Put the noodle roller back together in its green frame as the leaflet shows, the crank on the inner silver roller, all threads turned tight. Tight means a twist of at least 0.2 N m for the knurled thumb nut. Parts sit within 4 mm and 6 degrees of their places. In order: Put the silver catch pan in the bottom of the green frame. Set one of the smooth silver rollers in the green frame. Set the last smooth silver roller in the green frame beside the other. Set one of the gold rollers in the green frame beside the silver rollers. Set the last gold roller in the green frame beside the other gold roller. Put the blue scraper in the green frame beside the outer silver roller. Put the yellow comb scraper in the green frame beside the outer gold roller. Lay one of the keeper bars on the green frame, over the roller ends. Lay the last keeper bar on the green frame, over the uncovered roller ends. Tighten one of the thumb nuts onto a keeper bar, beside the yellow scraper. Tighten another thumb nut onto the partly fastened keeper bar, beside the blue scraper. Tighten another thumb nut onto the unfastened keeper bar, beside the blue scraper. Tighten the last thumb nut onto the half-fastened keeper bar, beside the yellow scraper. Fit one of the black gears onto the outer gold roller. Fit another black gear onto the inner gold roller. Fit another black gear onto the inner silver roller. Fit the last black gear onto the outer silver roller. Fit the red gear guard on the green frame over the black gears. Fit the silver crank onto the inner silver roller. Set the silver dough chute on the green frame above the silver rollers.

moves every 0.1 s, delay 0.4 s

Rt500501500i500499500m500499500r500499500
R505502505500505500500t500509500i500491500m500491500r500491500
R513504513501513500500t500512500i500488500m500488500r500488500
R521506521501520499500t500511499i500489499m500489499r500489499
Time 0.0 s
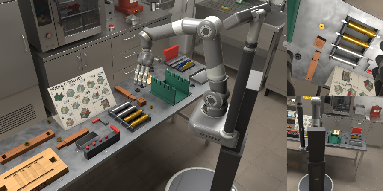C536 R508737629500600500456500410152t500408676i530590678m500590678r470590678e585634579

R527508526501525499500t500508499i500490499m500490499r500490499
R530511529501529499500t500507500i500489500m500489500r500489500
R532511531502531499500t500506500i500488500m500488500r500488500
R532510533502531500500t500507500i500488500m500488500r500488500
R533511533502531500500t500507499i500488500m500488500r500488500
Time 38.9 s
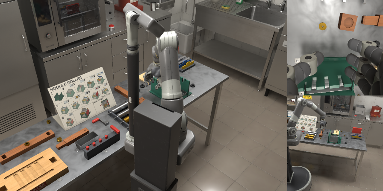C536 R518770651491599511431486571042t500466676i530531678m500532678r470531678e530646562

R457514491494499495500
R458515490494500495500
R459515490494500494500
R458515490495500494500
R458515490495500495500
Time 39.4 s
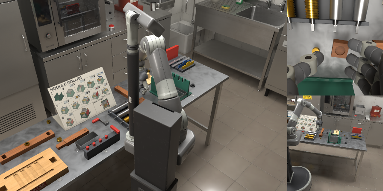C536 R495778646500600499431501572042t500466676i530531678m500532678r470531678e514653567

R460515490495500496500
R465514492495500496500
R471513493496500497500
R481509496497500498500
R492504498
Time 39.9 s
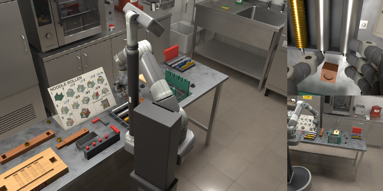C536 R472786640511599488432516571042t500466676i530531678m500532678r470531678e499665572

hold
hold
hold
R501508499
R503516498
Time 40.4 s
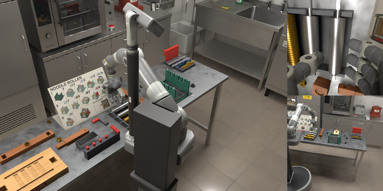C536 R459792637517597482433525570042t500466676i530531678m500532678r470531678e490676575

R504520497
R503518498
R503517498
R503515498
R502512498
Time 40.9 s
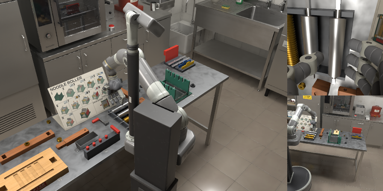C536 R459796636517597482433525570042t500466676i530531678m500532678r470531678e490677576

R501507499
R500503500
R500501500
hold
R501500499500500499500t500508500i500493500m500492500r500492500
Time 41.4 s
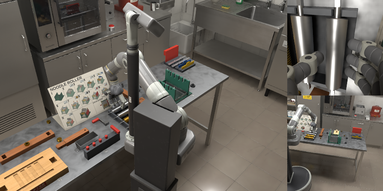C536 R461805635517597482433525570042t500466676i530531678m500532678r470531678e489680578

Rt500512500i500489500m500488500r500488500
R500500500t500512500i500489500m500488500r500488500
Rt500503499i500501500m500500499r500500499
Rt500513495i500497498m500497498r500496498
Rt500522490i500493496m500492496r500492496
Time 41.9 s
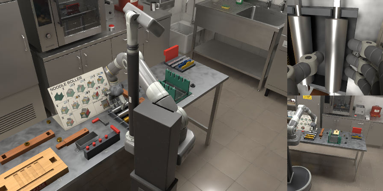C536 R461806635517597482433525570040t500467676i530530678m500531678r470530678e488681578

R500497500t500523490i500490496m500489496r500489496
R500491501t500524491i500487497m500487496r500486496e499495495
R500485501t500523491m500486496
R499482500
R500483500i500487496
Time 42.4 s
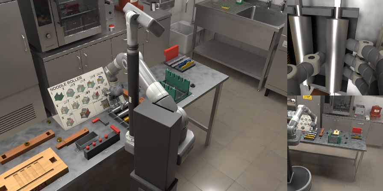C536 R461806635517597482433525570030t500472676i530526678m500526678r470526678e488681578

R500482500
R500485500
hold
hold
hold
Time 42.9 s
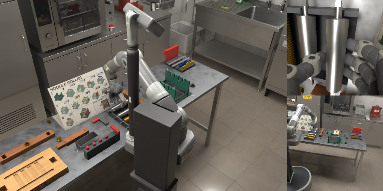C536 R461800635517597482433525570030t500473675i530526678m500526678r470526678e489678576

R509492506501500501500
R519486514503500503500
R528481520504500504500
R532479523504500504500
R535477526504500504500
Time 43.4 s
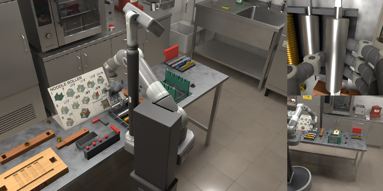C536 R461797635517597482433525570030t500473675i530526678m500526678r470526678e489676575

R537476527504500504500
R538475527505500504500
R537475527505500504500
R537476527505500504500e522492502
R537477527505500504500e521493502
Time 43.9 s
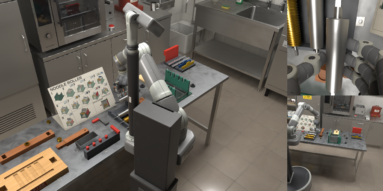C536 R475788647511599488432516571030t500473675i530526678m500526678r470526678e500669576

R537476527505500504500e523494503
R538477527505500505500e524496505
R538481527505500505500
R538483528505500504500
R538486528505500504500
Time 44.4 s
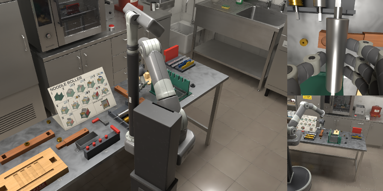C536 R498775664502600498431503572030t500473675i530526678m500526678r470526678e516663578

R539490528505501505500
R539495528505501505500
R538498528506500505500
R537503527506500504500
R536506526505500504500
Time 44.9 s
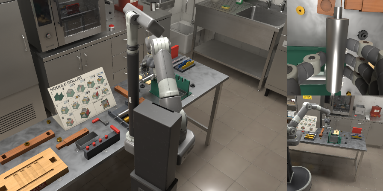C536 R516767678494600506431492572030t500473675i530526678m500526678r470526678e527663582

R531511522504500504500
R524513517504500503500
R516512511503500502500
R509509506
R504505503502500501500
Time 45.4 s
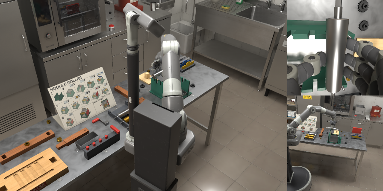C536 R537769694486598514432480571030t500473675i530526678m500526678r470526678e540672590

hold
hold
hold
hold
hold
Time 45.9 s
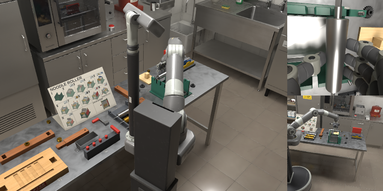C536 R545776700482597518433474570030t500473675i530526678m500526678r470526678e547679594

R500498499
R500500498
R500501498
R501502498
R501503498
R500503498
R500502499
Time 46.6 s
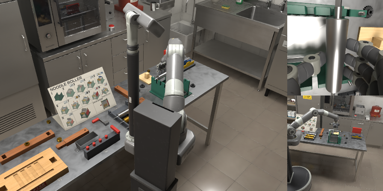C536 R545776700482597519433474570030t500473675i530526678m500526678r470526678e547678594

R500502499
R501503500
R500503500
R500502499
R500502499
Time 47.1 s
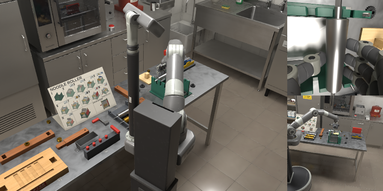C536 R545779700482597519433474570030t500473675i530526678m500526678r470526678e547679594

R500503499
R501503499
R500503499
R500502499t500522492i500486496
R500503499
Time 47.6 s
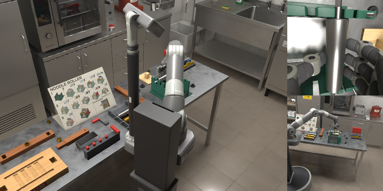C536 R545782700482597519433474570030t500473675i530526678m500526678r470526678e547680595

R500503499e496502503
R500502499
R500501500
R501500499
R501499499
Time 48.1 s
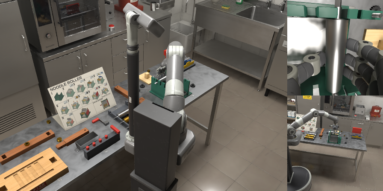C536 R545785700482597519433474570030t500472676i530525678m500525678r470525678e547681595

hold
hold
R500498499
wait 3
R500500500t500514495i500492498m500493498r500492498
Rt500502500i500499500m500499500r500499500
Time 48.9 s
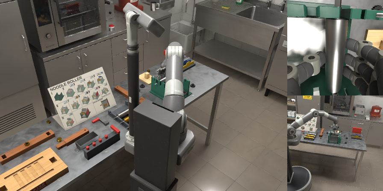C536 R545787700482597519433474570030t500472676i530525678m500525678r470525678e547682596

Rt500499500i500501500m500501500r500501500
Rt500498500i500503500m500503500r500503500
Rt500497500i500503500m500504500r500504500
Ri500503500m500503500r500503500
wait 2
R501497499
R501492498
R500486496500500499500
R498480493499500499500
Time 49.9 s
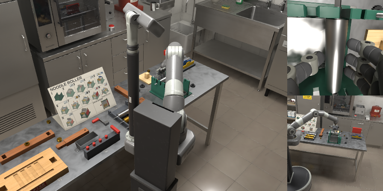C536 R545787700482597519433474570038t500468676i530530678m500530678r470530678e547682596

R492477488498500499500t500499500i500502500m500502500r500502500
R485476482497500498500
R477478475496500496500
R470483470495500495500
R465490467494500495500
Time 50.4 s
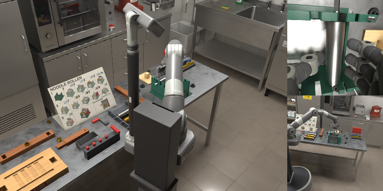C536 R544780697483597518433475570039t500468676i530530678m500530678r470530678e546678594

R464499466494500495500
R463506465494500495500
R462511464494500495500
R462513465494500495500e471494489
R463515465494500495500
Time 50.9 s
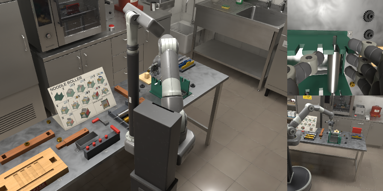C536 R529771682490599511432485571041t500467676i530532678m500532678r470532678e536665584

R463514465494500494500
R463514464494500494500
R463515464494500495500
R463515465494500495500
R463515465494499495500
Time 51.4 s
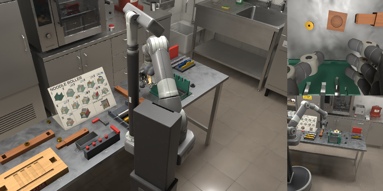C536 R509778662499600501431499573041t500467676i530532678m500532678r470532678e522660577

R463515465494500495500
R463514466494500495500
R465514467494500496500e474509494
R468513469495500496500
R473511474496500496500
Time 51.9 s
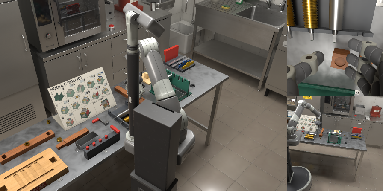C536 R489786642509599491432513572041t500467676i530532678m500532678r470532678e508660572

R481508482497500498500
R491503491
hold
R501500500500500500500
hold
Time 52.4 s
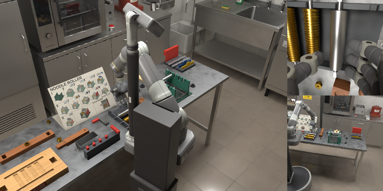C536 R472793626518597482433525570041t500467676i530532678m500532678r470532678e495664569

R500504500
R501512499
R503520498
R503523498
R503521498
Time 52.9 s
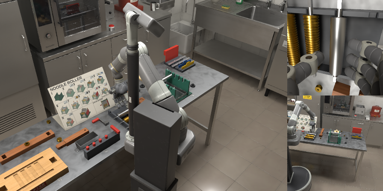C536 R471793625518597481433526570041t500467676i530532678m500532678r470532678e494665569

R502516498
R501509498
R501504499
hold
hold
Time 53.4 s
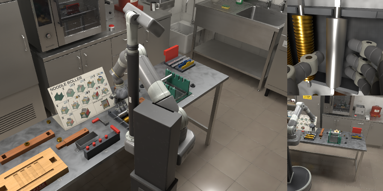C536 R472805624518597481433526570041t500467676i530532678m500532678r470532678e492670572

Rt500508500i500493500m500493500r500493500
Rt500512500i500488500m500488500r500487500
Ri500488500m500488500
Rt500504498i500501499m500501499r500500499
Rt500514494i500498497m500498497r500497497
Rt500523490i500493496m500493496r500493496
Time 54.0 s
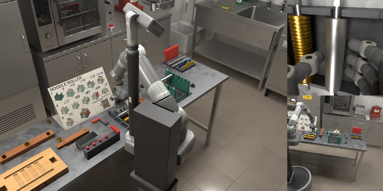C536 R472806623518597481433526570039t500468676i530531678m500531678r470531678e492671572

R500498500t500523490i500490496m500490496r500490496
R499492501t500524491i500487497m500487497r500487496
R499486501t500523491
R499482501
R500482501i500487496m500487496
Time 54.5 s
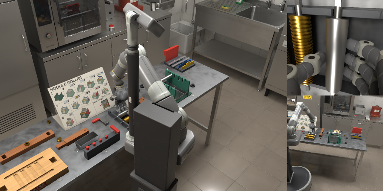C536 R473806623518597481433526570031t500473676i530527677m500527678r470526678e492671572

R500482501
R500485500
R500491500
hold
R500498500
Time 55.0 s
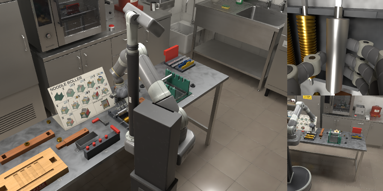C536 R472800623518597481433526570030t500473675i530527678m500526678r470526678e494667571

hold
R503496502501502500500
R509493507504509501500
R516489513507517502500
R522486517509523503500
